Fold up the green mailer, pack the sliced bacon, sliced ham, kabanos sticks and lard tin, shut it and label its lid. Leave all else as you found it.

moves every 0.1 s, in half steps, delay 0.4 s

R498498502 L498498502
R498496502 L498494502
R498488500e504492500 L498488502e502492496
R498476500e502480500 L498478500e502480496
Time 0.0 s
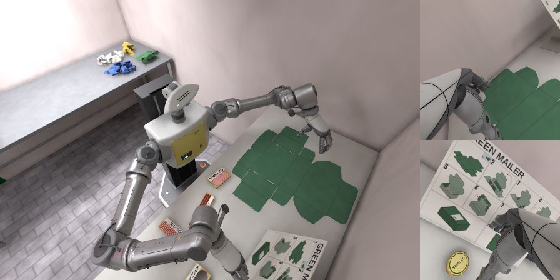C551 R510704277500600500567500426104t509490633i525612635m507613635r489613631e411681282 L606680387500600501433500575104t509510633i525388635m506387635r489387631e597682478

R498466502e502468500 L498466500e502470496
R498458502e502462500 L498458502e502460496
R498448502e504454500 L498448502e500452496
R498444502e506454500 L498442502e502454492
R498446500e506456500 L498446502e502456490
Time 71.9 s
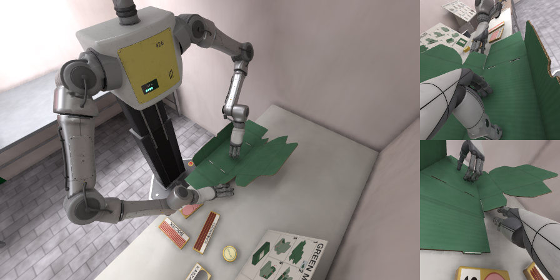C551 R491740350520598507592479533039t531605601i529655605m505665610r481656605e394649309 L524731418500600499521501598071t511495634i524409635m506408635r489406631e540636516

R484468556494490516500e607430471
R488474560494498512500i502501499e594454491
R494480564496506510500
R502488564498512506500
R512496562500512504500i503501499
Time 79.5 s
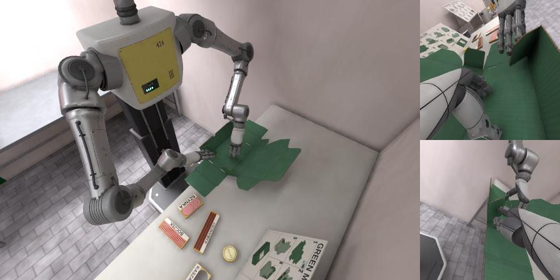C551 R468729391508600505583490555040t531605601i529656604m504666610r481657605e420639303 L524731418500600499521501598071t511495633i525408635m506408635r489406631e540636516

R448512504500536500500
R454512505500538500500e431536538
R456514507498538500500e439536542
R463516517498536498500e444542552
R471518527498536496500e448546564
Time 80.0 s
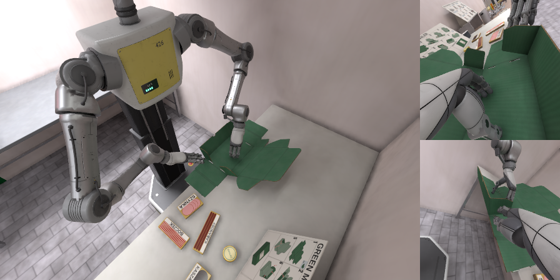C551 R452729392509600502597491524039t531605601i529655605m504666610r481657605e399647307 L524731418500600499521501598071t511495633i524408635m506408635r489406631e540636516

R479520537498536494500e456552577
R487522546496536492500e463554587
R488522552496534492500
R490520552496534492500
R493518542498528492500
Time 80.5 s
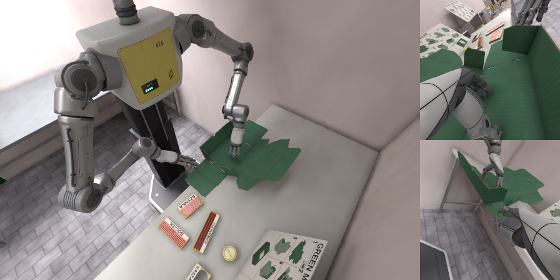C551 R442733396511599499599489491039t531605601i529655604m504666610r481657605e382657319 L524731418500600499521501598071t511495633i524408635m506408635r489406631e540636516

R497510522498516496500
R500504506
R502500500500500500500
hold
hold
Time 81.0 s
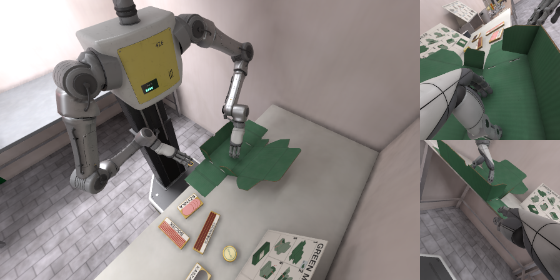C551 R439738407517598493591481463039t531605601i529655604m505666610r481657605e374669342 L524731418500600499521501598071t511495633i524408635m506407635r489406631e540636516

hold
Le478524503
Le454538515
Le435550520
Le425556518
Le417560516
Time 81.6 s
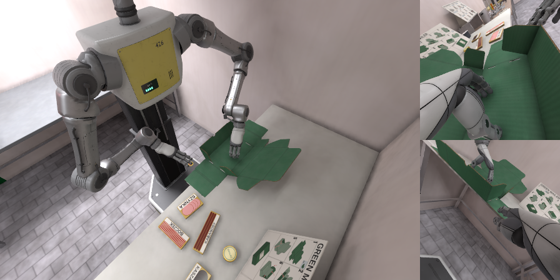C551 R440738408518598493591481463039t531605601i529655604m505666610r481657605e373670344 L524731418500600499521501598071t511495633i524408635m506407635r489406631e540636516

Le408562509
Le400564501
Le392568493
Le386570483
R502500498 Le381568468
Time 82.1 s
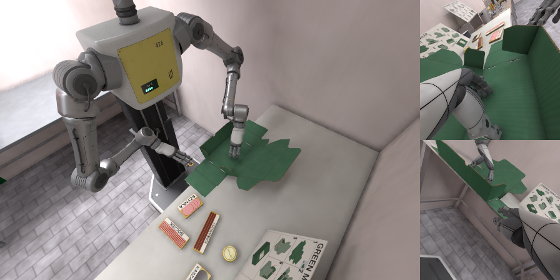C551 R439738408518598493591481463039t531605601i529655604m505666610r481657605e373670344 L524731418500600499521501598071t511495633i525408635m506407635r489406631e526645521

Le405552467
hold
hold
hold
R502500498 L500528504 B499500500
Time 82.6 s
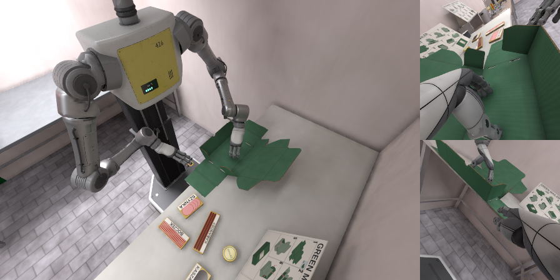C551 R439738408518598493591481463039t531605601i529655604m505666610r481657605e373670344 L524731418500600499521501598071t511494633i525408635m506407635r489406631e500661520

R502500494500502500500 L500528498504502500500 B498501501
R502500488 L498528490 B496503503
R500500484500502500500 L498528484 B495505506
R501500480500502500500 L499528478504504500500 B493506507
R503500476500504500500e502492484 L499528472 B492507508
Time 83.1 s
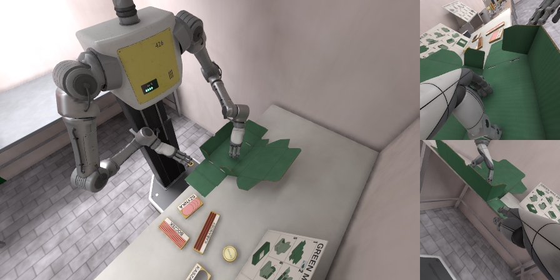C551 R439738408518598493591481463039t531605601i529655604m505666610r481657605e373670344 L524731418500600499521501598071t511494633i525408635m506407635r489406631e494664518

R501500472500504500500 L499528466502504500500 B490508510
R501500470500504500500 L499528460502506500500 B489510511
R501500468500504502500 L499528458504506500500e505522452 B488510512
R501500466500506502500 L499528458 B488510512
R499500464500506500500 L499528456504506500500 B488510512
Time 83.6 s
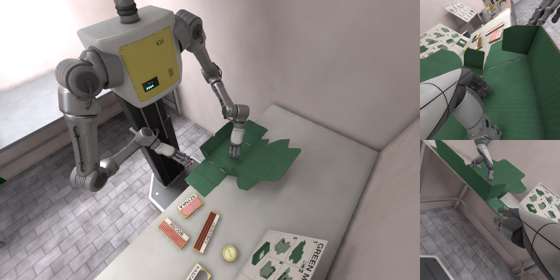C551 R439738407518598493591481463039t531605601i529655604m505666610r481657605e374668344 L524731418500600499521501598071t511495633i524409635m506408635r489406631e495666518

R499500464500506500500 L497528456502506500500 B488511512
R501500466 L497528458502506500500 B489511512
R501500470500504500500e501488480 L497528460 B489510511
R501500472500504500500 L499528464504504502500 B490509510
R501502474500504500500 L499528470504504500500 B491507509
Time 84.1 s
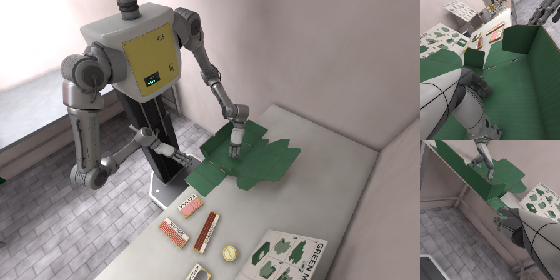C551 R439738408517598493591481462039t531605601i529655604m505666610r481657605e375665345 L524731418500600499521501598071t511495633i524409635m506408635r489406631e494670518

R501502478 L497528476502504500500 B493506507
R501500482500502500500 L499528482 B494505506
R500500488 L498528490 B496504504
R502500494 L498528498
hold
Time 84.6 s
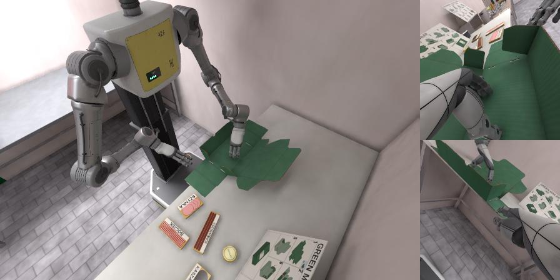C551 R439738408517598493591481463039t531605601i529655604m505666610r481657605e377662345 L524731418500600499521501598071t511495633i524408635m506408635r489406631e493672519

hold
hold
hold
R516514514498514498500 L502514502
R529530531496530496500 L502526504
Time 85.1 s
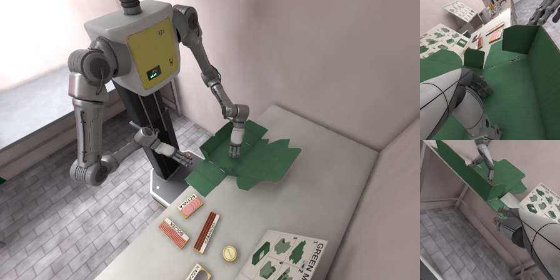C551 R439738408518598493591481463039t531605601i529655604m505666610r481657605e377661346 L524731418500600499521501598071t511495633i524408635m506408635r489406631e493673519

R537538539496536494500 L502528506
R535538539496536494500e517548599
R535542529496532494500
R536544517496526496500
R538534495498514498500
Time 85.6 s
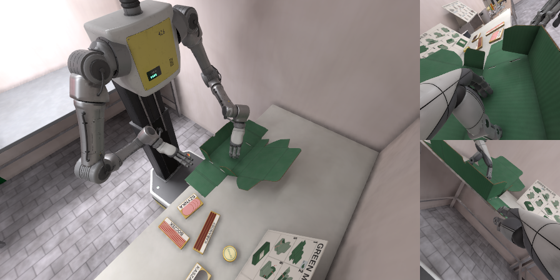C551 R442741410518598490586479454039t531605601i529655604m505666610r481657605e377666353 L524731417500600499521501598070t511495633i525410635m506409635r489406631e494673519

R539520477
R539508465e525498479
R539502463e525496473
R531488467502500502500
R517478472504500504500
